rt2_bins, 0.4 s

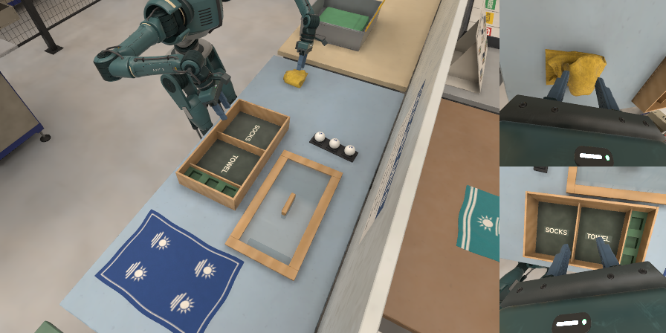R 435 -422 250, 39 15 -91, 35 -94 0, 50. L 489 189 72, 2 -37 -93, 4 -93 37, 49. Base. Camera 921 -1100 1009, -30 53 -80, 88 48 -2

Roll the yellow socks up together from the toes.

0 128 128 128 128 128 128 140 133 109 136 180 131 128 125 128 128 128
